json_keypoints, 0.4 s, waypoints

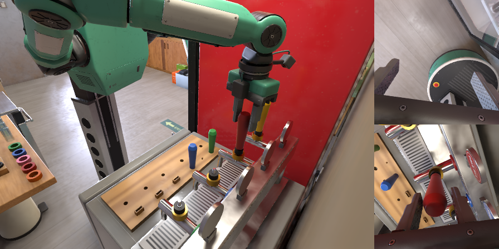R 701 -192 1151, -1 -1 -100, 87 -49 -1, 43. L 246 481 832, 1 -1 -100, 48 -88 1, 110. Base. Camera 780 -648 1431, -39 74 -55, 88 47 -1
{"right": {"points": [702.2, -190.7, 1271.3, 673.2, -176.2, 1151.6, 728.1, -207.2, 1151.1]}, "left": {"points": [244.8, 482.1, 951.8, 276.9, 424.2, 832.5, 214.3, 538.2, 831.2]}, "base": [0.0, 0.0, 0.000]}

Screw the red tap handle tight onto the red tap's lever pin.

{"right": {"points": [701.1, -190.5, 1272.1, 669.4, -184.7, 1152.3, 731.2, -197.8, 1151.9]}, "left": {"points": [244.4, 481.6, 952.1, 275.6, 423.4, 832.7, 214.8, 538.3, 831.6]}, "base": [-0.4, 0.1, 0.000]}
